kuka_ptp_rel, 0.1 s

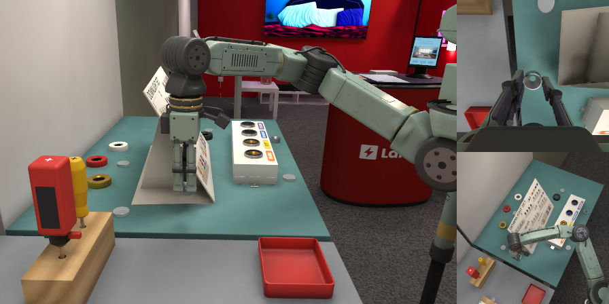R joints 50 112 -84 90 111 -95 43, 755 -13 100, 1 0 -100, 0 -100 0, 34. Torso joints 603. Base. Camera 677 686 413, -1 -94 -34, -100 0 3

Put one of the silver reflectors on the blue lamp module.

PTP_REL {A1 3.49, A2 0.43, A3 1.56, A4 2.50, A5 0.90, A6 -0.37, A7 -0.51}
GRIP(28.3)
